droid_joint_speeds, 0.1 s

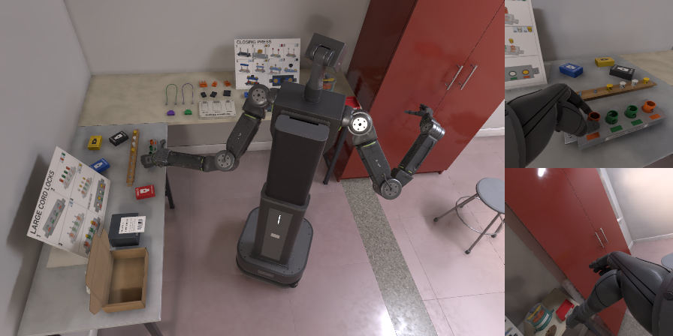R joints -29 34 72 128 90 -64 54, 345 -460 367, 66 68 -32, 72 -70 1, 81, tips 13 -10 103, 18 89 104, 3 90 105, -11 90 102, -24 88 86. L joints -47 8 87 76 68 -35 28, -120 705 42, 57 28 -77, 48 -88 3, 3, tips 13 -28 105, 13 -49 106, 5 -37 56, -8 -35 50, -18 -34 45. Torso joints 796. Base. Camera -1031 -50 1309, 63 15 -77, 30 -95 6

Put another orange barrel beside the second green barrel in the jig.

[0.00, 0.00, 0.00, 0.00, 0.00, 0.00, 0.00, 0.00, 0.000, 0.000, 0.000, 0.000, 0.000, 0.000, 0.000, 0.000, 0.000, 0.000, 0.000, 0.000, 0.000, 0.000, 0.000, 0.25, -0.02, 0.28, -0.32, 0.87, -0.04, -0.95, 1.00, 0.000, 0.000, 0.000, 0.000, 0.000, 0.000, 0.000, 0.000, 0.000, 0.000, 0.000, 0.000, 0.000, 0.000, 0.000, 0.000, 0.000, 0.000, 0.00]
